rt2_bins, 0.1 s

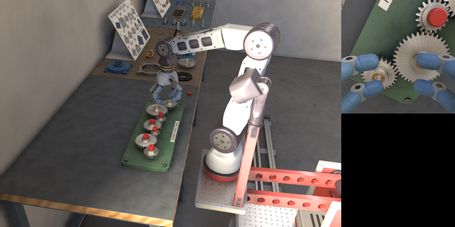R 601 -96 83, 0 1 -100, 83 56 0, 42, tips 18 -29 130, 18 29 131, -18 27 130, -18 -27 130. Base. Camera 403 1109 826, 12 -82 -55, -99 -17 3

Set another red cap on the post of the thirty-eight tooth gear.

0 123 110 128 128 128 128 173 128 128 128 128 128 128 128 128 128 128 128 128 128 128 128
